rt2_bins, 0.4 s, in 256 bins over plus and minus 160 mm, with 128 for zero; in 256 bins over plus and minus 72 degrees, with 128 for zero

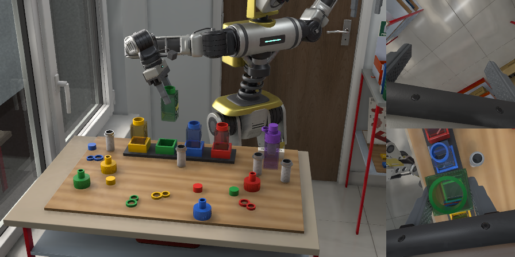R 192 -478 229, 28 32 -91, 75 -66 0, 50. L 277 294 455, 0 0 -100, 0 100 0, 110. Base. Camera 1627 -1169 847, -80 43 -42, 48 88 0

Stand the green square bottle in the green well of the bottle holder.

0 114 125 75 128 128 133 149 128 128 128 128 128 128 0 128 128 128
